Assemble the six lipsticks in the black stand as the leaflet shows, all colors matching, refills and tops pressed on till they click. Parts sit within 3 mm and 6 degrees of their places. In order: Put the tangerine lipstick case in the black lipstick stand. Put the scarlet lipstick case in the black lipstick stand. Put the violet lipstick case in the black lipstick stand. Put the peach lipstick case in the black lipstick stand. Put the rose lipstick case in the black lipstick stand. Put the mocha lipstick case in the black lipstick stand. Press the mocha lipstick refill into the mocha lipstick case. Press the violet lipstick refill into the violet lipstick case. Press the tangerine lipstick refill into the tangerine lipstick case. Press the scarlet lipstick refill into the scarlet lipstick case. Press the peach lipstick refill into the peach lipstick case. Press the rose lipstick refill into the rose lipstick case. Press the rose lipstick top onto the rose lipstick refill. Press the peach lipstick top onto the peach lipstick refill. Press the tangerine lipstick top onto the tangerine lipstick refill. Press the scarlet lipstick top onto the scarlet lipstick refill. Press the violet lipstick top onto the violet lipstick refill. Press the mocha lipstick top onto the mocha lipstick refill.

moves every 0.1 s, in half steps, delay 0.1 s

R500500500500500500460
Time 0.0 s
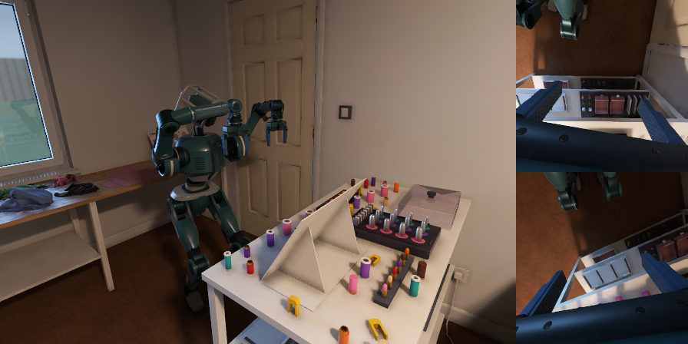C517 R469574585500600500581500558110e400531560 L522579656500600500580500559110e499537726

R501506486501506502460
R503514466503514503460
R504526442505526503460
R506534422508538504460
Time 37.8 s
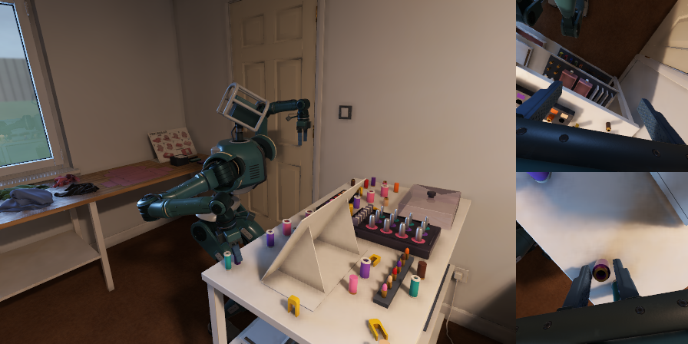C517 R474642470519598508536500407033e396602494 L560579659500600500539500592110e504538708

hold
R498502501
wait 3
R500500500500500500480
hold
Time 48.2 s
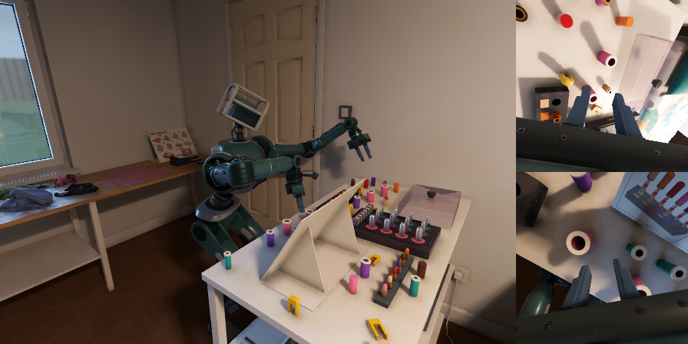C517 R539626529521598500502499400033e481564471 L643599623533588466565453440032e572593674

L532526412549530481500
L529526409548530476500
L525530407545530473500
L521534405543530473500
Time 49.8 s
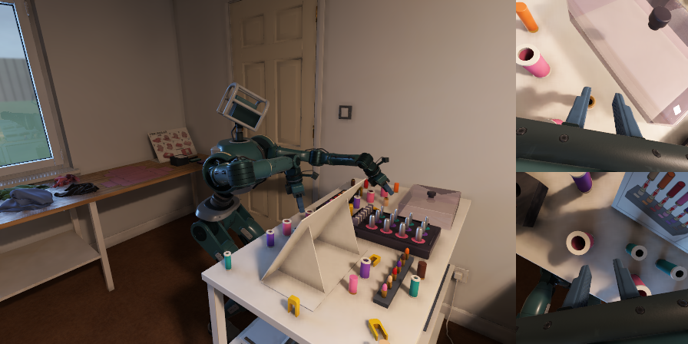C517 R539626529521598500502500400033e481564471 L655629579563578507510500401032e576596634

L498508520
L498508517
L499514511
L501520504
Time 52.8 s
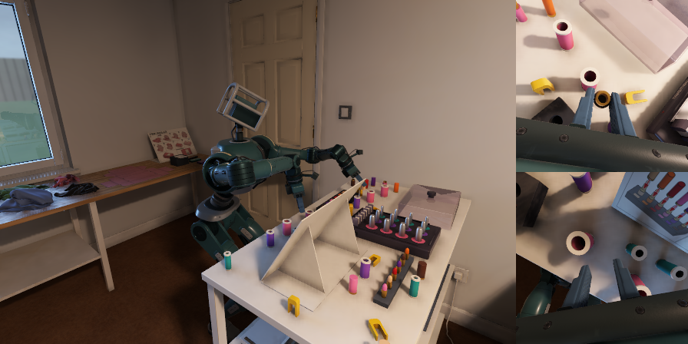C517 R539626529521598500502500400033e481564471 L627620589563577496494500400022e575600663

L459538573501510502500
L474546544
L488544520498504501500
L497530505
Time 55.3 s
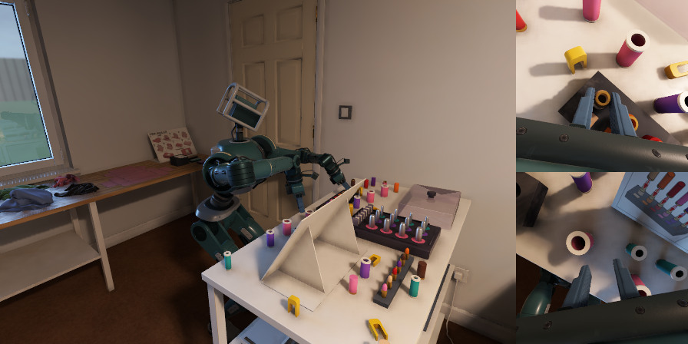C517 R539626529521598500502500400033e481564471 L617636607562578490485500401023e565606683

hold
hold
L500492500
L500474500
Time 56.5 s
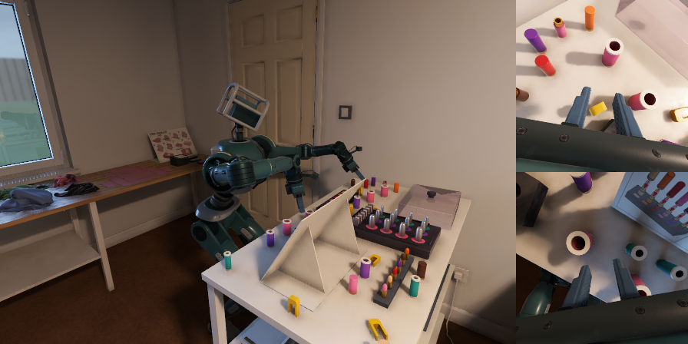C517 R539626529521598500502500400033e481564471 L638623619563578495493500400033e567600683

L601498557500486500500
L600498556502488499500
L600500556500488497500
L600504556500488497500
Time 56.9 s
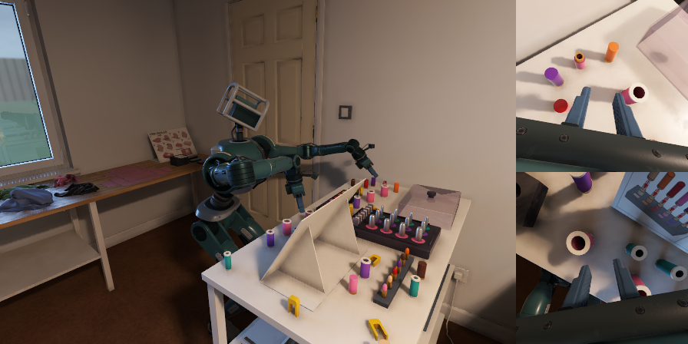C517 R539626529521598500502500400033e481564471 L659622631562578501502500400033e570598678

L593512553502488499500
L582524547502490499500
L561536533
L532544517
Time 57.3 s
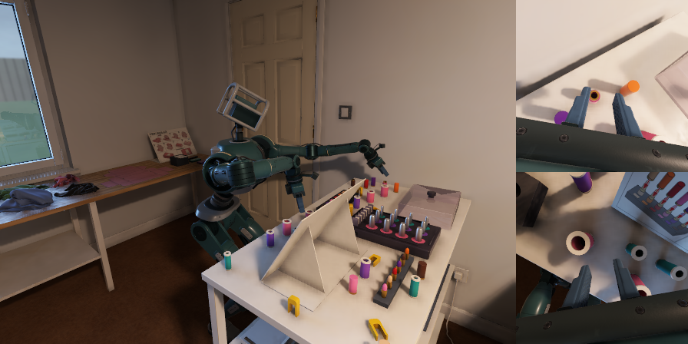C517 R539626529521598500502500400033e481564471 L677627642562579506510500400033e574596667

L511536504500498497500
L503518500
hold
L502500499
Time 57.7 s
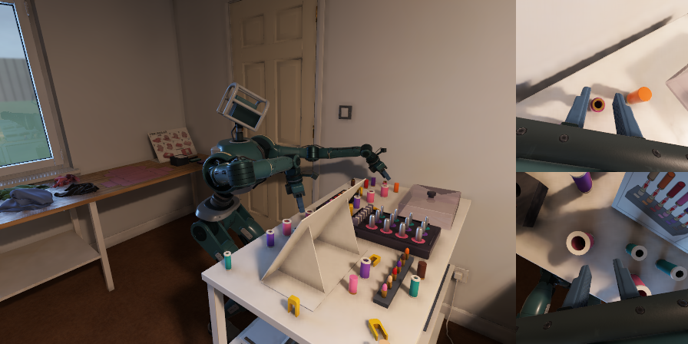C517 R539626529521598500502500400033e481564471 L680632643562578507511500401033e575597664

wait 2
L494506499
L492512499
L496514501
L498512501
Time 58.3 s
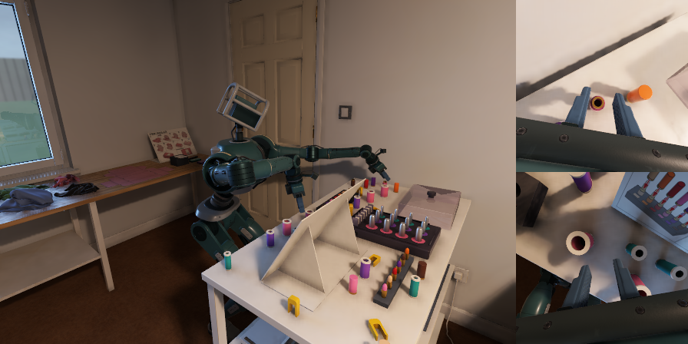C517 R539626529521598500502500400033e481564471 L679634643563578507511500401033e575598665

L500518500
L500524500
L500526500
L500522500
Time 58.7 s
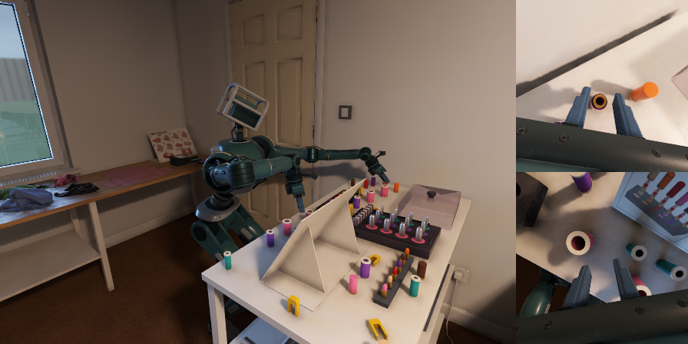C517 R539626529521598500502500400033e481564471 L679637643563578507511500401033e574600665

L500516500
L500510500
L500504500
hold
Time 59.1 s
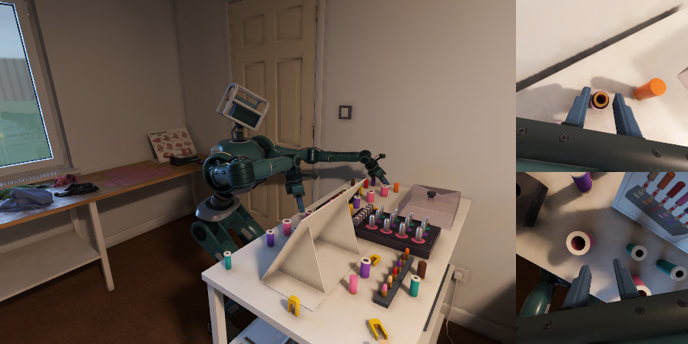C517 R539626529521598500502500400033e481564471 L679641643563578507511500401033e574601664

hold
L500500500500500500480
hold
hold
hold
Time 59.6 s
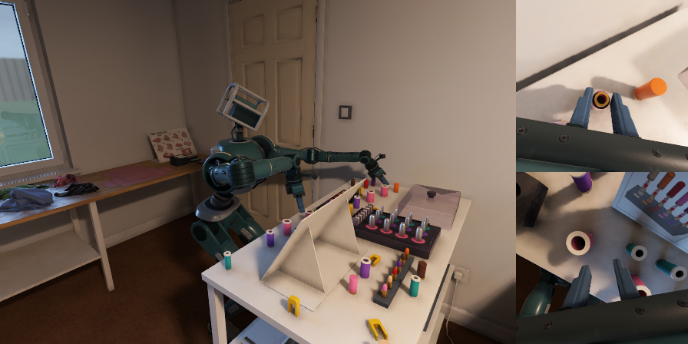C517 R539626529521598500502500400033e481564471 L679641643563578507511500401024e574601664

hold
hold
L499490498500502500500
L499474498
L492450494500506500500
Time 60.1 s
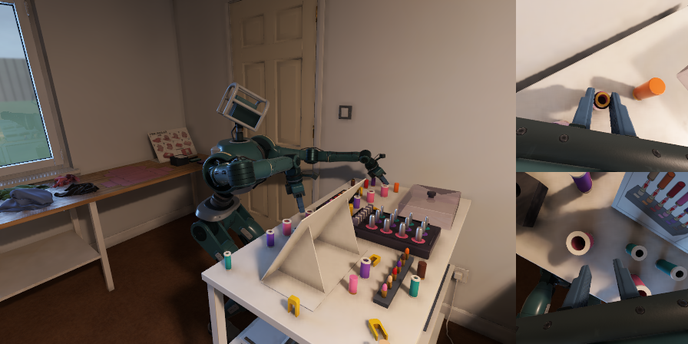C517 R539626529521598500502500400033e481564471 L679640643563578506510500401022e574601665

L479430484500512500500
L462424472501518502500
L442430457501522502500e485482548
L426446444498524501500e485488548
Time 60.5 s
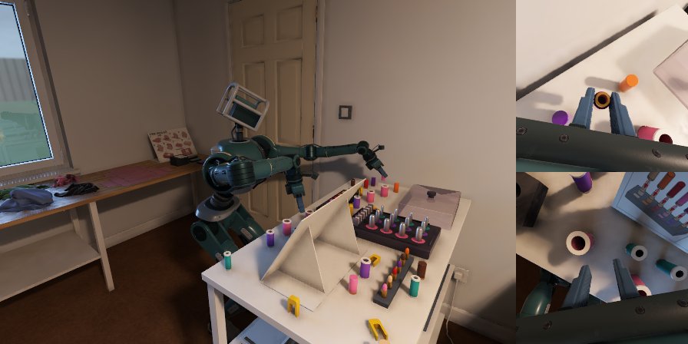C517 R539626529521598500502500400033e481564471 L673625638563578501500500400022e573598670

L415460437498528501500e484496544
L411474436500530503500e483498540
L409482432500532503500e484502534
L408488431500534503500
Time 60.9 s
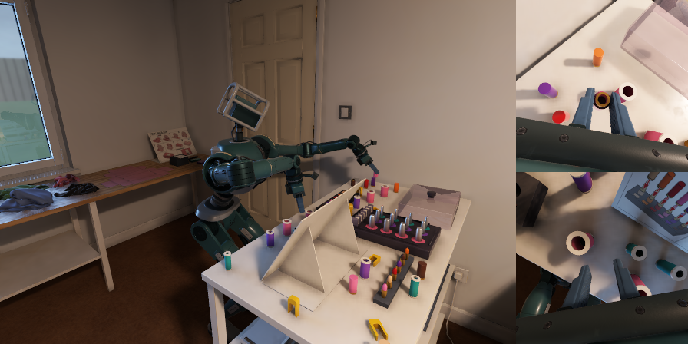C517 R539626529521598500502500400033e481564471 L656617625562578488480500402022e570596679

L408490431500536503500
L408492431498536501500
L406494432498536501500
L405498431501536502500
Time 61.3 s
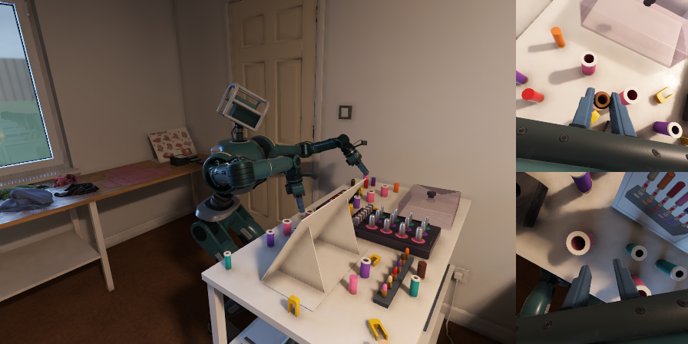C517 R539626529521598500502500400033e481564471 L637614611557578473456500410022e567597684

L405500431501534502500
L408504431498534501500
L406510432498532501500
L407518434498530501500
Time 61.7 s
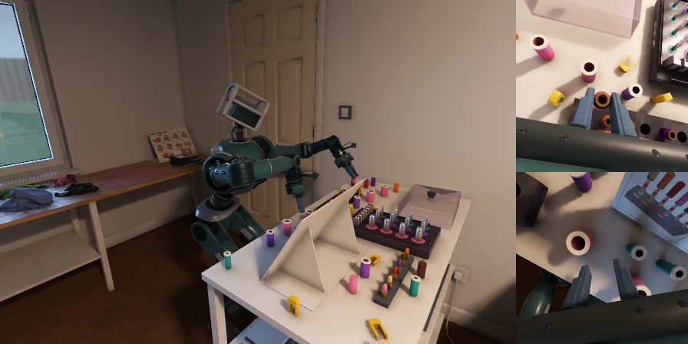C517 R539626529521598500502500400033e481564471 L620614598550578461438500422022e567598684

L407526434498528501500
L416536442500524500500
L425546450501520502500
L447550463500514503500
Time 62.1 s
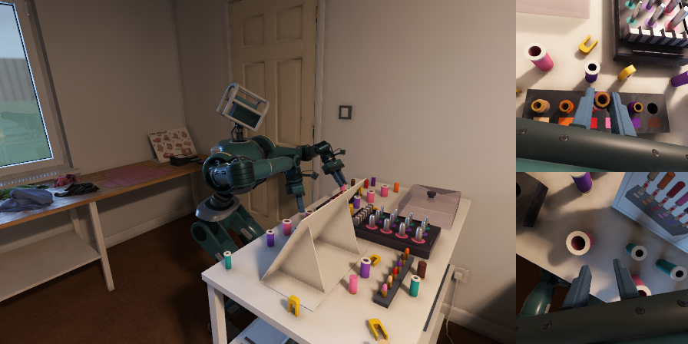C517 R539626529521598500502500400033e481564471 L599621584540578452423501437022e568601681

L472548482498508501500
L491536495500504500500
L497518500500502500500
hold
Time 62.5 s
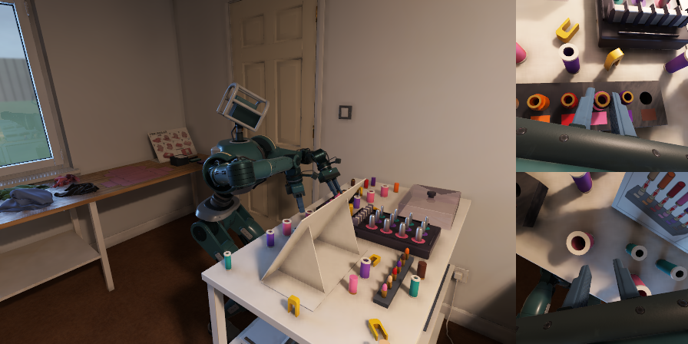C517 R539626529521598500502500400033e481564471 L594629580537578449419500441022e568606679

hold
L504502499
L507504499
L506506498
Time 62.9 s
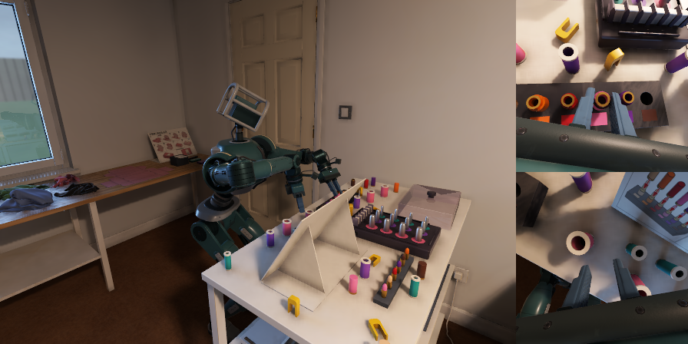C517 R539626529521598500502500400033e481564471 L594629580537578449419500441022e568606679

L506504498
hold
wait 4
L499502498
L497506497
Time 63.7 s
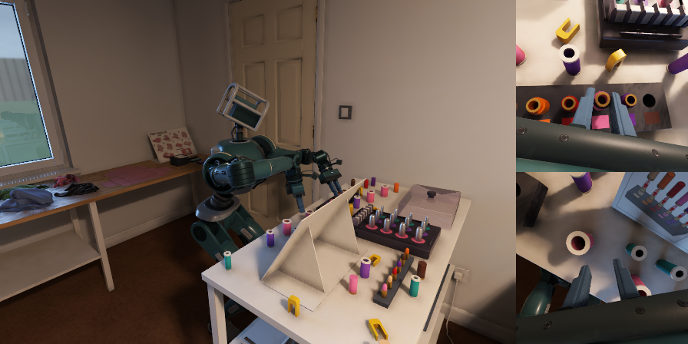C517 R539626529521598500502500400033e481564471 L595630579537578449419500441022e568607679

L497508500
L498510501
L500510500
L500510500
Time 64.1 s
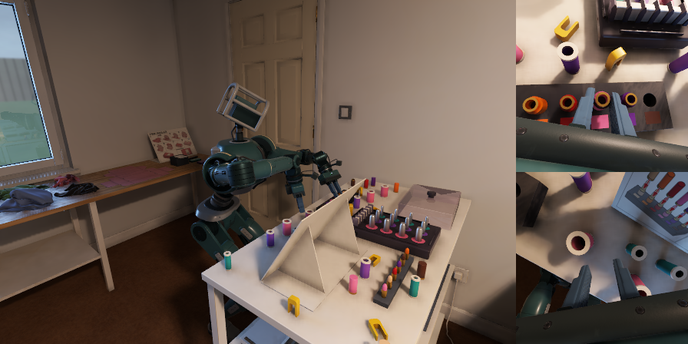C517 R539626529521598500502500400033e481564471 L595632579537578449419500441022e567607679

L500510500
L500510500
L500510500
L500510500
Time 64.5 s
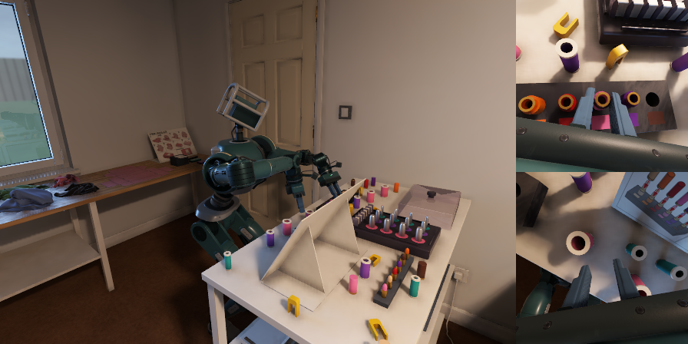C517 R539626529521598500502500400033e481564471 L595634579537578449419500441022e567608679

L500510500
L500510500
hold
hold
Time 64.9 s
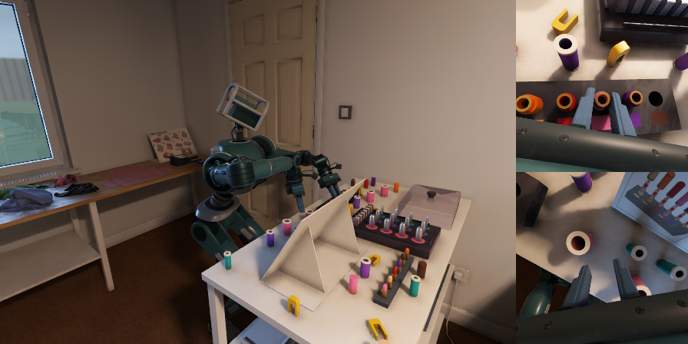C517 R539626529521598500502500400033e481564471 L595636579537578449419500441022e567609679

L500500500500500500511
hold
hold
hold
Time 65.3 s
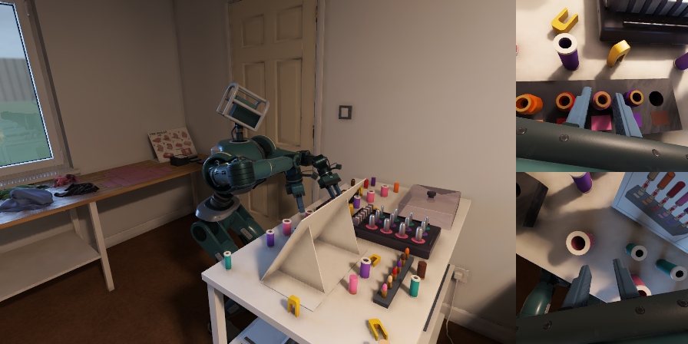C517 R539626529521598500502500400033e481564471 L595636579537578449419500441033e567609680

L500498500
L500484500
L501466502
L507450512501496502500
L517448527504492502500
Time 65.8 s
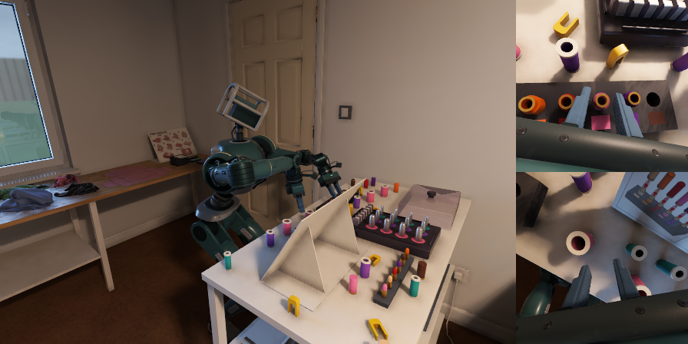C517 R539626529521598500502500400033e481564471 L595633579537578449419500441033e567608679

L534456555505486503500
L549470582507480505500
L560484598508474506500
L561494603509470508500
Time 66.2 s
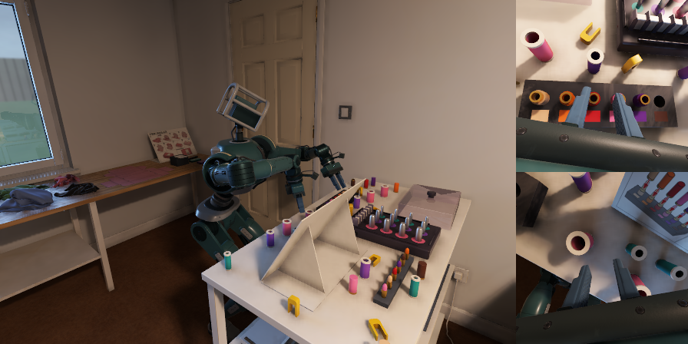C517 R539626529521598500502500400033e481564471 L601624590539580455425500434033e566602685

L561500603508466509500
L559500604509464511500
L559502604509464511500
L559500604507464512500
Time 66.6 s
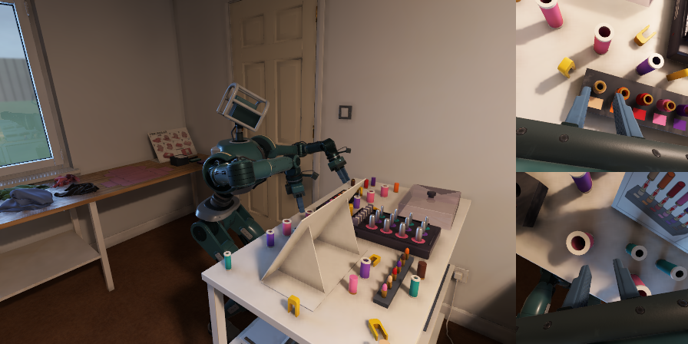C517 R539626529521598500502500400033e481564471 L613623612543585470443500418033e561598694

L558502605507466512500
L558502605507466512500e490486513
L558506603506468511500e492486512
L555510599505472509500
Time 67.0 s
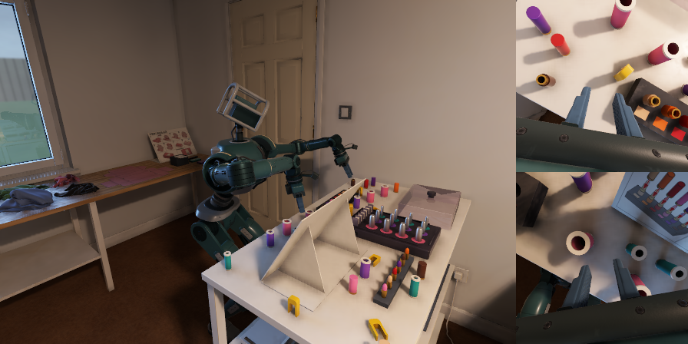C517 R539626529521598500502500400033e481564471 L625623634540590485465500406033e558595698

L549522589504476507500
L542530574502482506500
L525540547501488504500
L511542520501494502500
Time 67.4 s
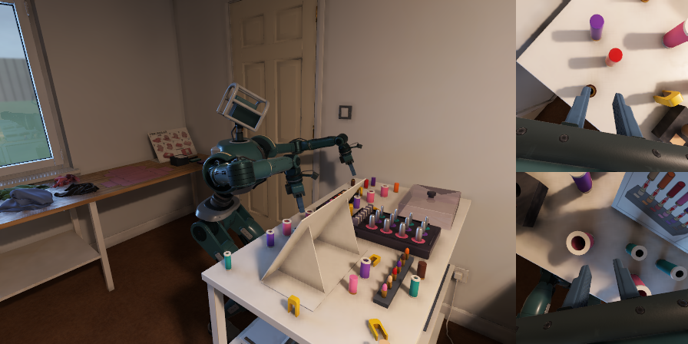C517 R539626529521598500502500400033e481564471 L635627653536593493482500402033e557594699

L501528504
L500510500
hold
hold
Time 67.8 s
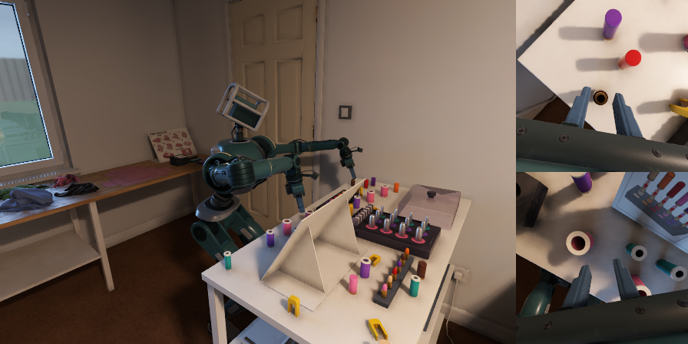C517 R539626529521598500502500400033e481564471 L637633656536593495485500401033e556596699

L499512498
L497524497
L496530498
L497528500
L500522500
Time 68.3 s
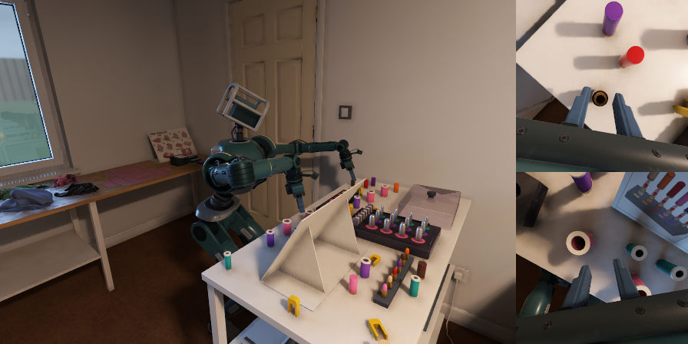C517 R539626529521598500502500400033e481564471 L636637655536593495485500401033e556597700

L500516500
L500508500
hold
hold
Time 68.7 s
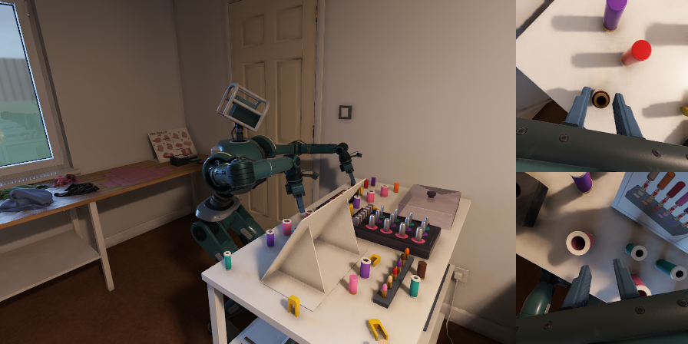C517 R539626529521598500502500400033e481564471 L636640655536593495485500401033e555598700

hold
L500500500500500500480
hold
hold
hold
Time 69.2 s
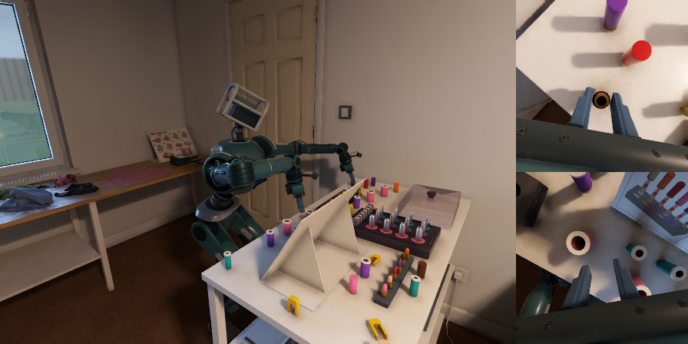C517 R539626529521598500502500400033e481564471 L636640655536593495485500401023e556598700

hold
hold
L499486498
L499462496500502500500
L493438485500506500500
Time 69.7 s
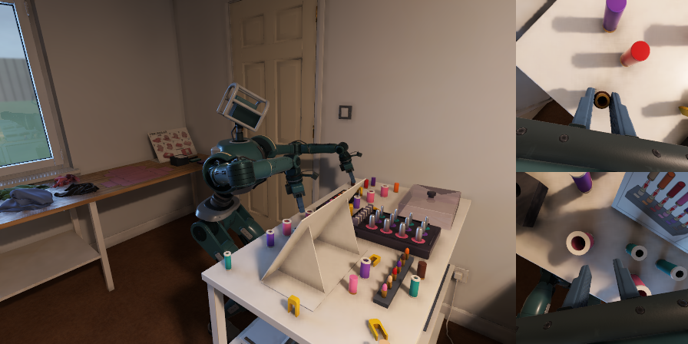C517 R539626529521598500502500400033e481564471 L636640655536593495485500401022e556597700

L481422467500512500500
L467420447500514500500
L456432430500516500500
L447452416501520502500
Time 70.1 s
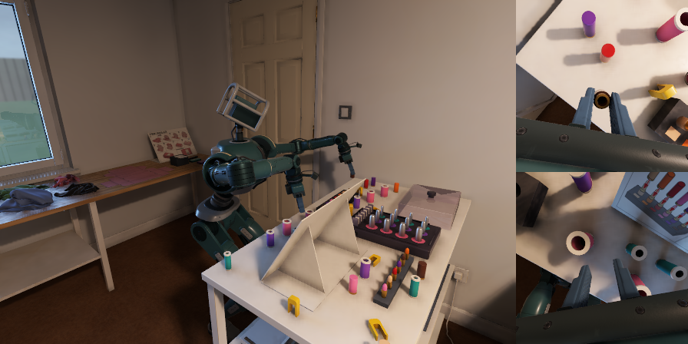C517 R539626529521598500502500400033e481564471 L631623647536593491476500403022e557594698

L444466409500522503500e523490474
L441476406498522501500
L440484404500524500500
L439488403500526500500
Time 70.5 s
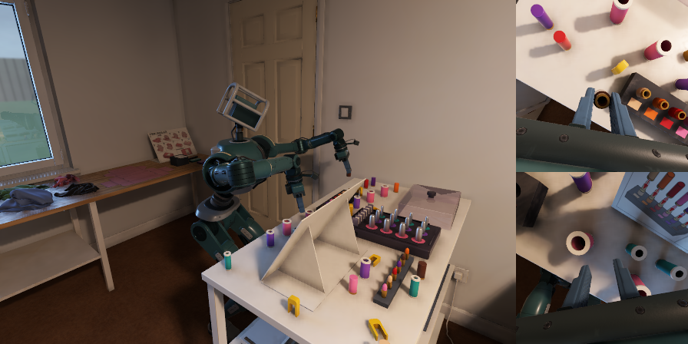C517 R539626529521598500502500400033e481564471 L619616628533593486461500408022e562593693

L440490404498526501500
L440492404498524501500
L439494403500524500500
L439496403500526500500
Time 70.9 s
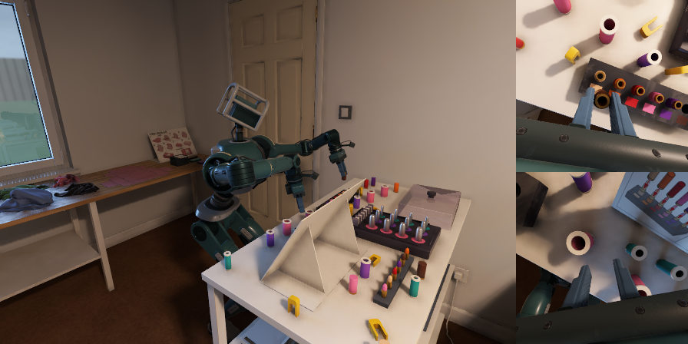C517 R539626529521598500502500400033e481564471 L607614607530593480445500416022e568594684

L440500404500526500500
L440504404500524500500
L440510404498522501500
L439516406498522501500
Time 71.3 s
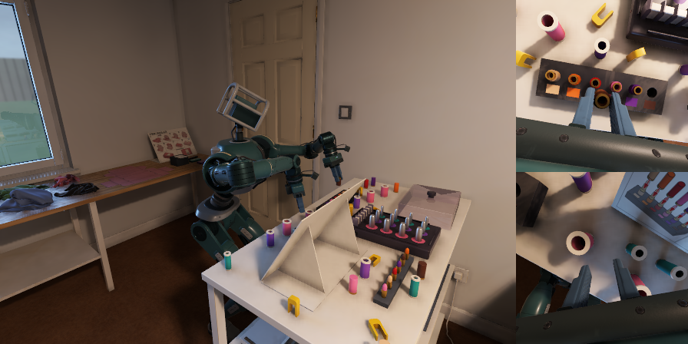C517 R539626529521598500502499400033e481564472 L594614587526593476431500428022e574595670

L441524409500520500500
L446534415500518500500e508510431
L452546425500514500500e503518443
L464550447498510501500e498522460
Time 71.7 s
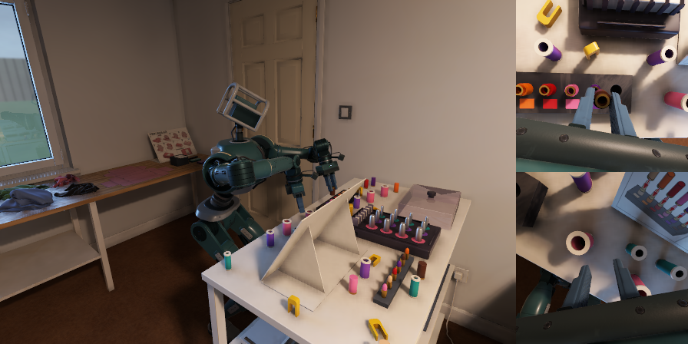C517 R539626529521598500502500400033e481564472 L583621568522594472422500438022e577597654

L480550472498506501500
L494538489
L499518498499502498500
hold
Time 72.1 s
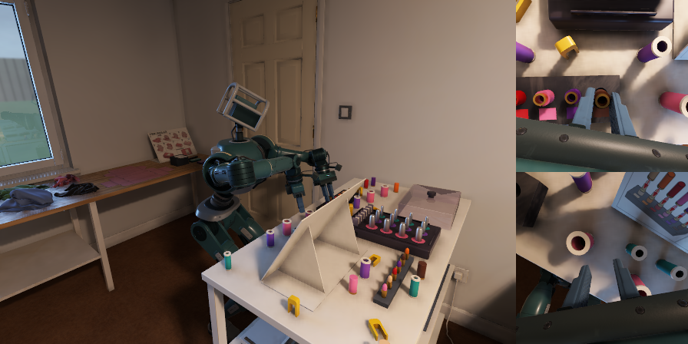C517 R539626529521598500502500400033e481564471 L579629562521593471419500441022e576601649

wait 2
L500500500
L499504498
L499506498
L499510498
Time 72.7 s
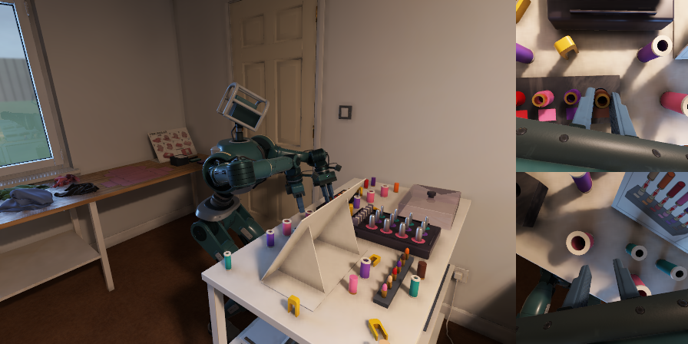C517 R539626529521598500502500400033e481564471 L579630562521593471419500441022e576602649

L500510500
L500510500
L500508500
L500510500
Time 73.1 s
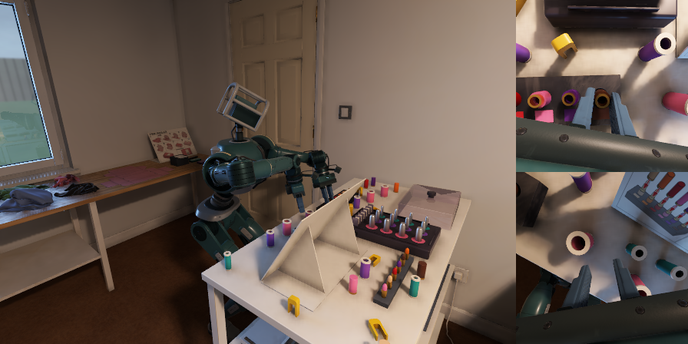C517 R539626529521598500502500400033e481564471 L579632562521593471419500441022e576603649

L500510500
L500510500
L500510500
L500510500
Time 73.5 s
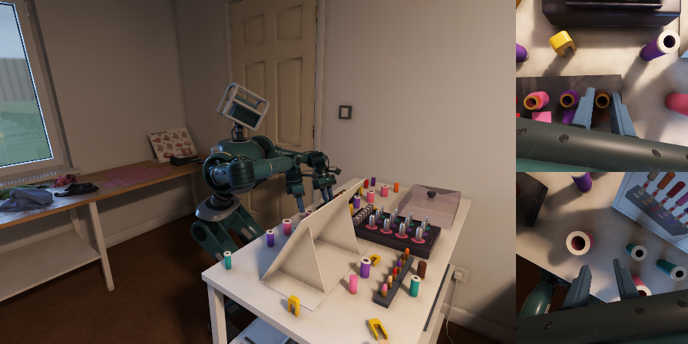C517 R539626529521598500502500400033e481564471 L579634562521593471419500441022e576604649

L500510500
L500510500
L500508500
hold
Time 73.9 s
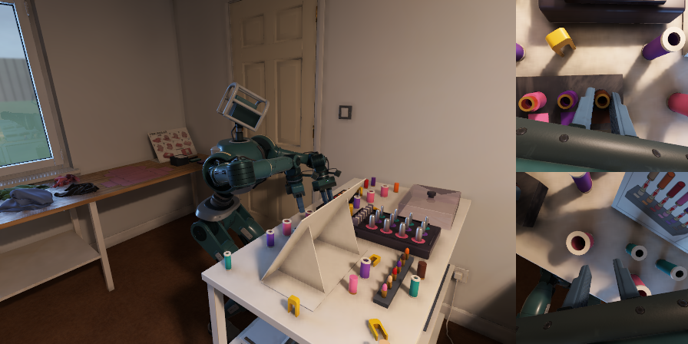C517 R539626529521598500502500400033e481564471 L579636562521593471419500441022e575605650

hold
L500500500500500500510
hold
hold
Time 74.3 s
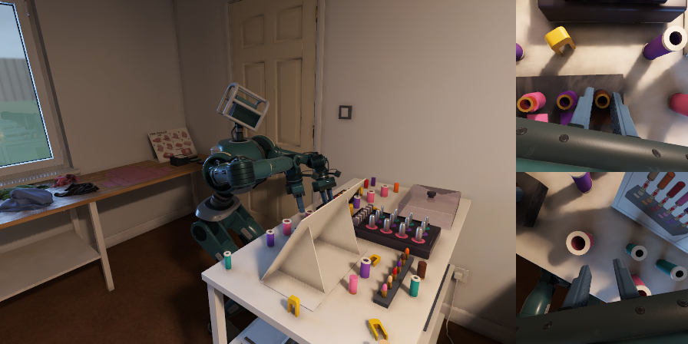C517 R539626529521598500502500400033e481564471 L579637562521593471419500441030e575605650

hold
R500498500 L500498500
R500482500 L500484500
R500464500 L501466502
R500456500 L506446508
